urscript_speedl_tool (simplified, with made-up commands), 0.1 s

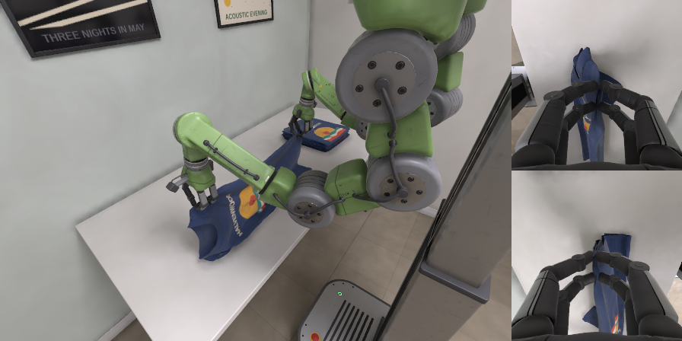R 162 498 1002, -16 98 14, 73 21 -64, 0, tips 19 -9 143, 18 5 142, -18 7 143, -18 -8 143. L -201 462 524, -16 98 14, -73 -21 65, 0, tips 19 11 144, 18 -6 142, -18 -8 143, -18 8 144. Base. Camera 694, -5 57 82, 100 8 0

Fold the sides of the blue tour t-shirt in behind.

right: speedl(in_tool([0.004, -0.050, 0.062, -0.07, 0.02, 0.00]), a=5)
right: rq_move(255)
right: set_thumb([0.000, 0.000, 0.000])
right: set_index([0.000, 0.000, 0.000])
right: set_middle([0.000, 0.000, 0.000])
right: set_ring([0.000, 0.000, 0.000])
left: speedl(in_tool([0.004, 0.080, 0.098, 0.04, -0.02, -0.01]), a=5)
left: rq_move(254)
left: set_thumb([0.000, 0.000, 0.000])
left: set_index([0.000, 0.000, 0.000])
left: set_middle([0.000, 0.000, 0.000])
left: set_ring([0.000, 0.000, 0.000])
set_base([0.000, 0.000, 0.00])
